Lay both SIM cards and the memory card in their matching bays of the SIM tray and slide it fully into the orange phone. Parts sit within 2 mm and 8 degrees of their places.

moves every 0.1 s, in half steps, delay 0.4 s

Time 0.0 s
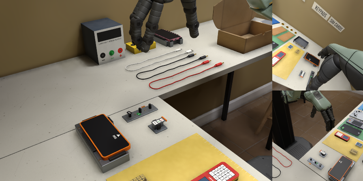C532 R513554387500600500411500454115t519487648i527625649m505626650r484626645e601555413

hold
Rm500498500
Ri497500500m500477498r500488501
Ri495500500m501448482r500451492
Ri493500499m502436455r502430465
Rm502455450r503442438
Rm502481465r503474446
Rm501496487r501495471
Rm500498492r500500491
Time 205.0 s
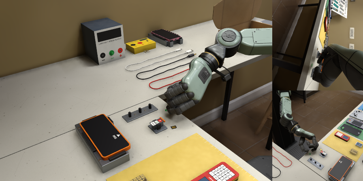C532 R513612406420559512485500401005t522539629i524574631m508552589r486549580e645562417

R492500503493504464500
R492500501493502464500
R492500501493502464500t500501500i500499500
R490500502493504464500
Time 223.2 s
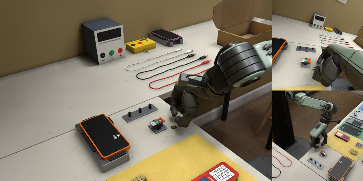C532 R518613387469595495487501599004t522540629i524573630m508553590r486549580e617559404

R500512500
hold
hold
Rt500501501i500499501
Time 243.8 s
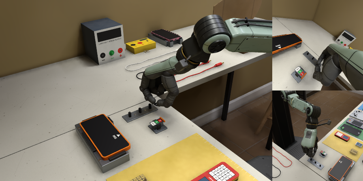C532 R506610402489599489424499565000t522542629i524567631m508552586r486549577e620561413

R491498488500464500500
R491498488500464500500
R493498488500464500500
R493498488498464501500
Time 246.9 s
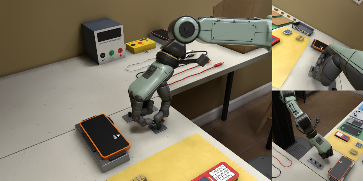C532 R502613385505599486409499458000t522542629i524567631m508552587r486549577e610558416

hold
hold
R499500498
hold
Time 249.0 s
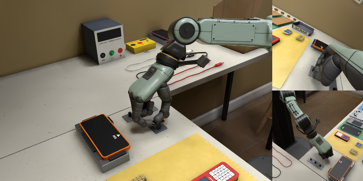C532 R502614384505599486409499458000t522543629i524567631m508552587r486549577e610558416

Rm500500502r500500502
Rr500500502
Rm500500501
hold
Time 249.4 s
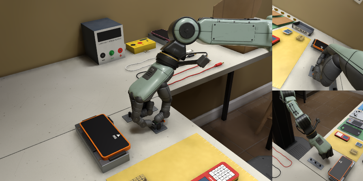C532 R502614384505599486409499458000t522541629i524569631m508552587r486549577e610558416

Ri500499499
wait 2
R496492500500500506500
R492484496499500513500
R488486491498502522500
R483490489497504531500
R481492488496504536500
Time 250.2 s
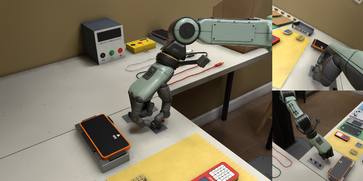C532 R502614384505599486409499458003t522540629i524572630m508552589r486549580e610558416

R483494487498504535500
R483496489497504531500
R486500490497502527500
R492508495498502518500
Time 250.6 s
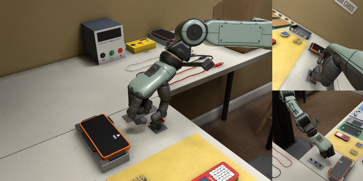C532 R498611383489598484410483459003t522540629i524572630m508552589r486549580e615560416

R497512499
R498508501
hold
R496504501
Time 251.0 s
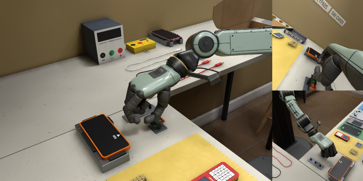C532 R494610381468593483415464461003t522540629i524572630m508552589r486549580e621561416

R495502504
R498502501
R502502495t500499500
R505502492
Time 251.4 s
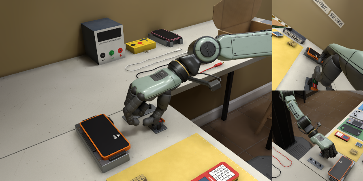C532 R493611380463591483417459462003t522541629i524572630m508552589r486549580e622561416

R505502492
R501502497
R497502503
R494502507t501499501
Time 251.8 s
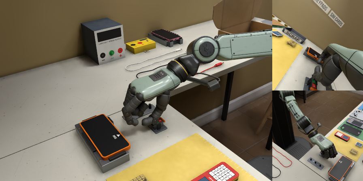C532 R492611380463591483417459462002t522541628i524572630m508552589r486549580e622561416

R494502507
R498502501
R501502497
R503498497t500499500
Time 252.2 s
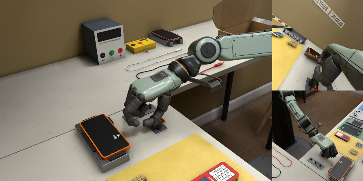C532 R493611380463591483417459462003t522541628i524572630m508552589r486549580e622561415

R501496497
R499496498
hold
R500498500t500501500
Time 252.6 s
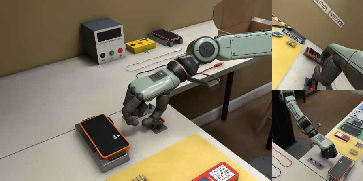C532 R492611380463591483417459462003t523540629i524572630m508552589r486549580e621561415

hold
R501498502501500497500
R502486506504500492500
R502474510508500486500
R504468518511500477500
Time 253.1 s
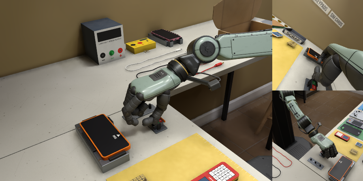C532 R492610380463591483417459462004t523540629i524572630m508552589r486549580e622561415

R506470523513500472500
R506474521514500474500
R506480517511500477500
R503488509506500487500
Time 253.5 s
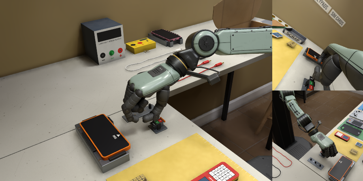C532 R493608381467593485415463461003t523540629i524572630m508552589r486549580e620561415

hold
hold
hold
hold
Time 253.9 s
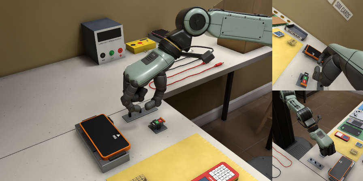C532 R495602386487599494410486459003t523541629i524572630m508552589r486549580e613559415

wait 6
Rt500499501i500501502
Rt500492509i498511511
Rt500475518i496530519
Rt500458518i496541516
Rt500460509i498535506
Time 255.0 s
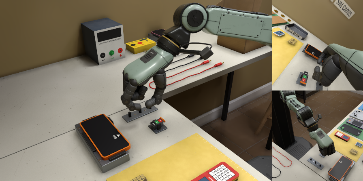C532 R496602386488599495410487459003t523540629i524572630m508552589r486549580e612559415

Rt498474501i500522498
Rt497488498
Rt497494499
hold
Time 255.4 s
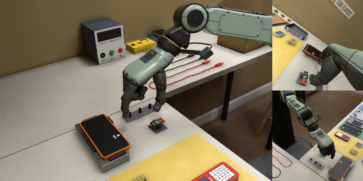C532 R496602386488599495410487459056t523507649i519611651m508552589r486549580e612559415

R503500501497504499500t499501500i500498500
R505502502493512498500i500498501
R508502505489520498500t500504502i500498501
R513502506488524496500i500498501
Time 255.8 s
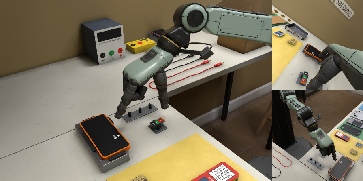C532 R496602386488599495410487459083t520487648i520625648m508552589r486549580e612559415

R513504506488524496500i500495501
R510504505487522499500t500501500i500498500
R511502507489522498500t500506501i500496501m500500499r500500499
R513504506488524496500t500501500i500499500m500500501r500499500
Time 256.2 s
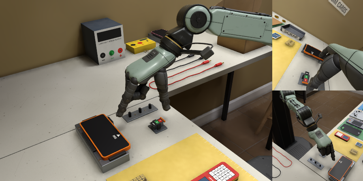C532 R497602387489599490406487470078t519491649i520623649m508552589r486549580e615559415

R513504506486524497500t500503500i500495500r500499500
R513504506486524497500t500503499m500500501r500500501
R511502507489522498500i500496500
R513504506489522498500t500504500i500496500
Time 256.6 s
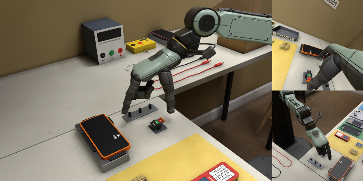C532 R500603388489598482402487488072t520495649i520618650m508552589r486549579e620561415

R513504506487524499500t500506500i500495500
R510502505487524500500t500506500i500496500
R512504504487522500500t500504500m500500499r500500499
R515504505487522500500t500501500
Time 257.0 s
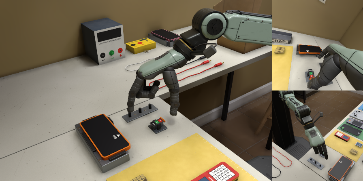C532 R502603389487596474401488508066t520498648i520613650m508552590r486548580e624561416

R513504506487522500500t500503500i500497500
R513504506488524502500t500505500i500496500
R515504505488524502500t500505500i500496500
R514504503489522504500t500505500i500496500
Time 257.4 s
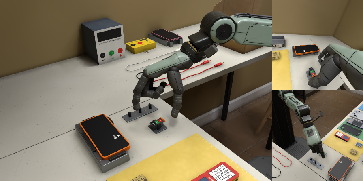C532 R505604390482593467404490527057t520504649i520608650m508552590r486548580e630562416

R512504504489522504500t500505500i500496500
R515504505489524504500t500504500i500496500
R515504505489524506500t500504500i500496500
R514506503488522507500t500504500i500495500
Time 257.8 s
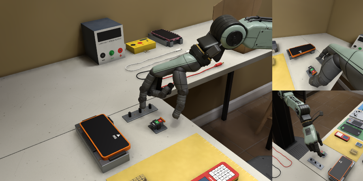C532 R508605390474589463411492544051t520509649i520604650m508552589r486548579e635562417

R514504503488522507500t500504500i500495500
R514504503489524506500t500504500i500495500
R515504505489524506500t500504500i500495500
R514504503488524507500t500504500i500495500
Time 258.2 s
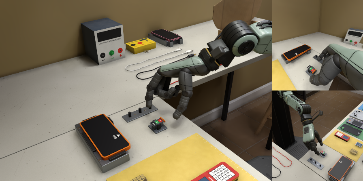C532 R510605392463584461421493560043t520514649i520599650m508552589r486548579e641563418

R514506503488524507500t500504500i500495500
R514506503489522506500t500504500i500495500
R511506502489520506500t500504500i500495500
R507508502491518503500t500504500i500496500
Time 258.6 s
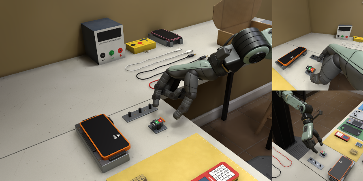C532 R513606392452578461433495574035t520519649i520593650m508552589r486548579e645562419

R504512499492514503500t500504500i500495500
R499516496t500504500
R497514497498502501500t500504500
R497506499t500501500i500498500
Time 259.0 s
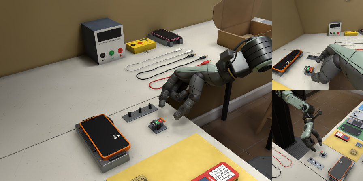C532 R515607393442573464446499584027t520523649i520587650m508552589r486548579e648562421

Rt500504499i500494499m500500499r500500499
Rt500502500i499500500m500500501r500500501
Ri500501500r500500501
hold
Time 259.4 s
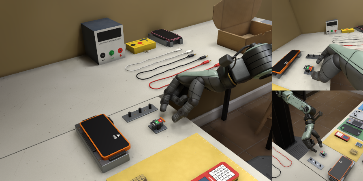C532 R515610393439571465451501587021t520528649i520583650m508552589r486548579e647562421

Ri500501500
hold
hold
hold
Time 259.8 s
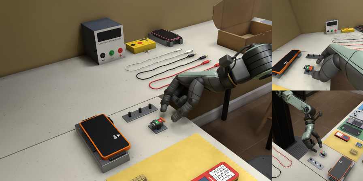C532 R515610393439571465451501587018t520530649i520582650m508552590r486548580e647562421

R492504495
R485508488500502500500
R483510487
R485510488500502500500
R488506491
R492504495
hold
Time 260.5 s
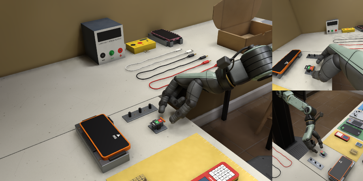C532 R513610391439571465451501587018t520530649i520582650m508552590r486548580e644562420

hold
hold
Rt499503500i500496500
Rt499505500i500495500
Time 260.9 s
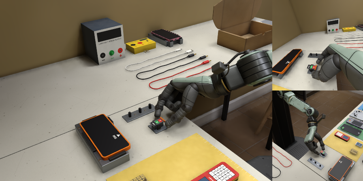C532 R510612390438571466452501588018t520530649i520582650m508552590r486548580e641562418

Rt500505500i501495500
Rt500504500i500494500
Rt500504500i500495500
Rt500504500i500495500
Rt500501499i500497499
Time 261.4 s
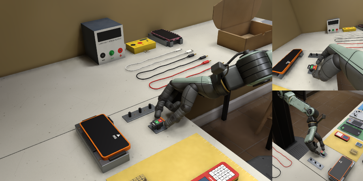C532 R510612390438571465452501588013t519533649i520578650m508552590r486548580e641563418

Rt501505498i501494498m500500498r500500498
Rt501509497i502491497m500499496r500500496
Rt501509498i501492498
Rm500500496r500500496
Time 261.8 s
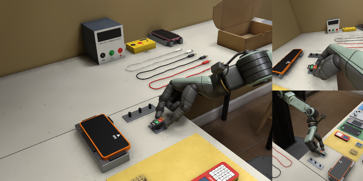C532 R510612390438571465452501588008t519536649i521574651m508552590r486548580e641563418

Rm500500496r500500497
Rm500500496r500500497
Rm500500496r500501497
hold
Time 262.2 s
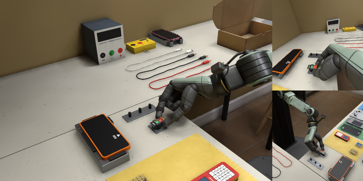C532 R510612390438571466452501588007t520537648i521573650m508551586r486548576e641563418

R497496499m500500496r500501497
R494490496
R486488490m500501497r500501497
R472494482
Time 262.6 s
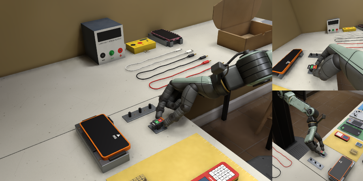C532 R510612390438571465452501588007t520537648i521573650m508552581r486549572e641563418

R461498476
R456498473m500501498r500501499
R462500478
R472500482
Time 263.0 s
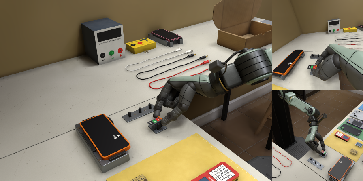C532 R508610388438571465452501588007t520537648i521573650m508552577r486550569e639563418

R483498489
R492498495
hold
hold
